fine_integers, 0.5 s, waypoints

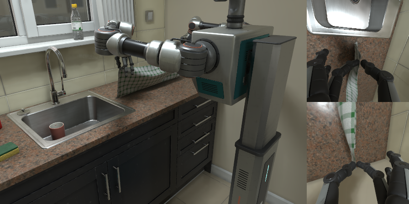R 697 -533 386, 37 -1 -93, 93 0 37, 0, tips 0 -13 144, 23 77 145, 0 4 147, -23 78 145. L 696 87 385, 31 0 -95, 95 0 31, 0, tips 0 16 144, 23 -78 145, 0 -2 146, -23 -77 145. Base. Camera -422 946 750, 65 -65 -39, -71 -70 -2
69750,-53338,38560,20099,20163,3773,0,0,-1316,14437,2303,7716,14496,0,416,14724,-2303,7804,14517,69582,8662,38537,20487,20561,3230,28,0,1562,14430,2303,-7787,14539,0,-236,14617,-2303,-7750,14488,0,0,0

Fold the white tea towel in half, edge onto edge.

60704,-53344,29861,20299,20499,3445,0,0,-262,14011,2303,7720,14492,0,-1430,13768,-2303,7814,14516,60489,8727,29869,20779,20852,2776,0,0,620,14105,2303,-7830,14479,0,1245,13838,-2303,-7822,14480,-4,-4,2
